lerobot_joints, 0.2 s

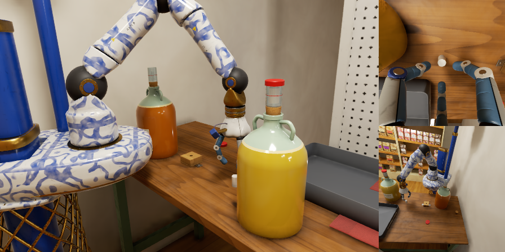R joints -14 40 -31 113 35 36 -130, 478 -77 837, 1 1 -100, 0 100 1, 50, tips 0 -33 146, 29 17 146, -29 16 147. Torso joints 535. Base. Camera 205 -844 1208, 16 94 -30, 98 -19 -5
{"j1.pos": -13.9, "j2.pos": 40.0, "j3.pos": -30.5, "j4.pos": 113.3, "j5.pos": 34.9, "j6.pos": 35.7, "j7.pos": -129.9, "grip.pos": 35, "thumb_x.pos": 0.0, "thumb_y.pos": -33.4, "thumb_z.pos": 146.3, "index_x.pos": 28.6, "index_y.pos": 16.6, "index_z.pos": 146.4, "middle_x.pos": -28.6, "middle_y.pos": 16.2, "middle_z.pos": 146.8, "t1.pos": 535.3, "forward.pos": 0.0, "left.pos": 0.0, "turn_left.pos": 0.0}

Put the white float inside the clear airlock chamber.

{"j1.pos": -12.4, "j2.pos": 42.0, "j3.pos": -28.3, "j4.pos": 113.4, "j5.pos": 36.4, "j6.pos": 33.3, "j7.pos": -131.1, "grip.pos": 30, "thumb_x.pos": 0.0, "thumb_y.pos": -29.4, "thumb_z.pos": 146.3, "index_x.pos": 24.6, "index_y.pos": 14.6, "index_z.pos": 146.4, "middle_x.pos": -23.6, "middle_y.pos": 14.2, "middle_z.pos": 146.8, "t1.pos": 535.3, "forward.pos": 0.1, "left.pos": 0.0, "turn_left.pos": 0.0}
